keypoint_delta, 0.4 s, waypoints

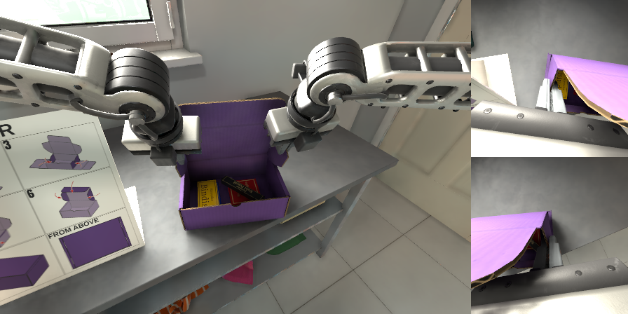R 103 267 351, -8 89 46, 96 -5 27, 2. L -118 269 318, -6 88 47, 100 3 7, 2. Base. Head -9 40. Camera 433, 0 64 77, 100 0 0

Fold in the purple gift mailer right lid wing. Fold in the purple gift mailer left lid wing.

R493509488505492518497495509 L506507494492493509502496506 B500500500
